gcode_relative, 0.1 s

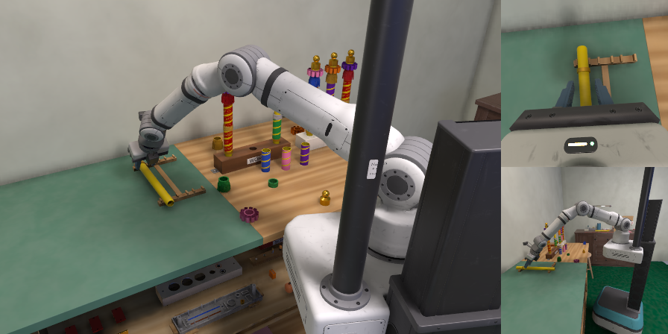R 639 556 832, 53 22 -82, 39 -92 0, 39. Base. Camera -639 410 1547, 85 -13 -50, -14 -99 1

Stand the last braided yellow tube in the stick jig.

G91 G1 X2.7 Y1.4 Z-6.8
